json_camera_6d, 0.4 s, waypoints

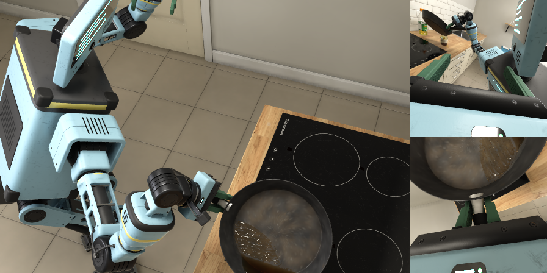R 53 171 1391, 70 26 67, -47 87 15, 25. L -163 -403 1704, -7 82 -56, -100 -9 -1, 110. Camera 1438, -5 -62 -78
{"right": {"position": [0.053, 0.171, 1.391], "rotation": [0.546, 0.420, -0.725, -0.468, 0.871, 0.152], "gripper": 0.025}, "left": {"position": [-0.163, -0.403, 1.704], "rotation": [0.063, -0.558, -0.827, -0.996, -0.092, -0.013], "gripper": 0.110}}

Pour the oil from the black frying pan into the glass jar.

{"right": {"position": [0.051, 0.169, 1.389], "rotation": [0.535, 0.398, -0.745, -0.447, 0.882, 0.150], "gripper": 0.000}, "left": {"position": [-0.164, -0.403, 1.704], "rotation": [0.062, -0.558, -0.827, -0.996, -0.091, -0.013], "gripper": 0.110}}
